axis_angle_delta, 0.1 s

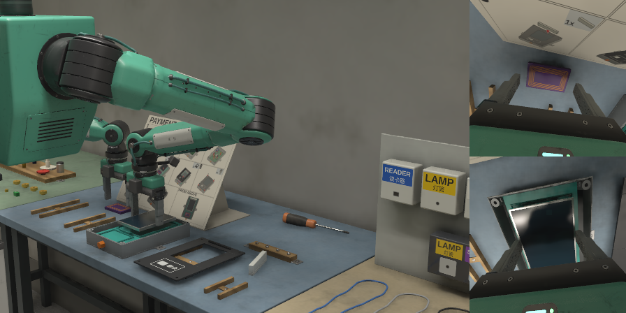R 397 10 60, 1 0 -100, 0 -100 0, 95. L 485 263 37, 0 0 -100, 4 -100 0, 96. Base. Camera -654 -1344 638, 70 68 -23, 70 -72 0

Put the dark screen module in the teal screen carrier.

right position: 0.1 0.0 -1.0; gripper: 8.5
left position: 0.1 0.0 -1.8; rotation: -0.04 -0.22 0.98 0.5
base: 0.0 0.0 0.0
